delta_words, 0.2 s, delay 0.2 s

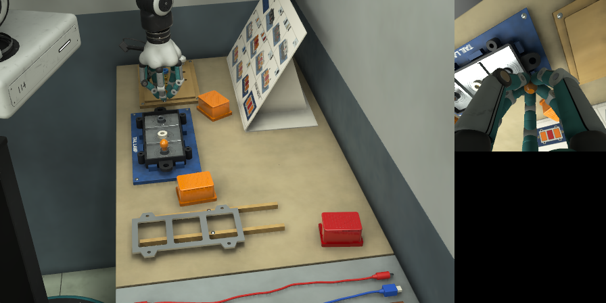R -186 814 1465, 0 100 1, 95 0 32, 14, tips 0 -15 146, 14 -5 146, 9 13 146, -9 12 146, -14 -5 146. Base. Camera 901, -2 57 82, 100 3 0

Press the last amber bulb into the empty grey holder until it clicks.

R left 6 down 17 near 46 tipnear 1 cw 2 close 14t500512493i485505490m489486490r511486489l516506490 B500500500
